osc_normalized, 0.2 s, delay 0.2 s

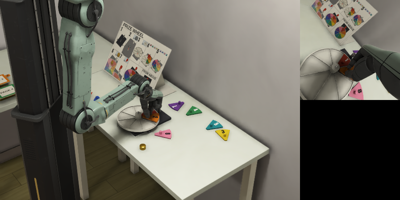R 187 378 66, 0 0 -100, 20 98 0, 0, tips 19 42 149, 22 67 151, 8 54 76, -14 52 67. Base. Camera 735 -1331 1367, -25 79 -56, 95 30 0

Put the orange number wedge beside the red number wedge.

[0.000, 0.001, -0.021, 0.000, 0.001, -0.014, 1.00, 0.000, 0.000, 0.000, 0.000, 0.000, 0.000, 0.000, 0.000, 0.000, 0.000, 0.000, 0.000, 0.000, 0.000, 0.000]
